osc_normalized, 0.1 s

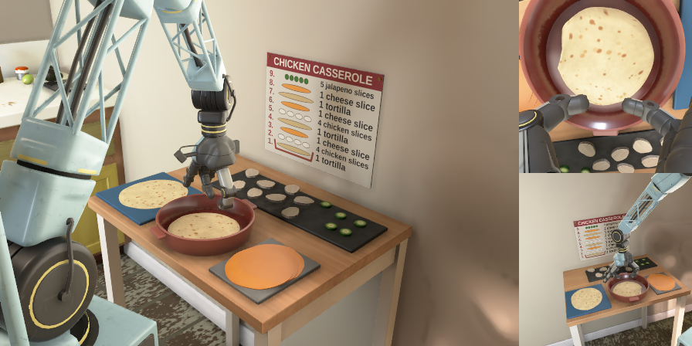R 645 89 934, -3 -3 -100, 52 85 -4, 45, tips 0 -35 159, 30 125 157, 0 33 160, -30 125 157. Base. Camera -273 -534 1496, 80 44 -40, 49 -87 2

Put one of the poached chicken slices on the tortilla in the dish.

[0.144, 0.046, -0.007, 0.010, -0.004, 0.134, 0.37, 0.000, 0.002, -0.010, 0.000, 0.000, 0.000, 0.000, 0.000, 0.000, 0.000, 0.000, 0.000, 0.000, 0.000, 0.000]
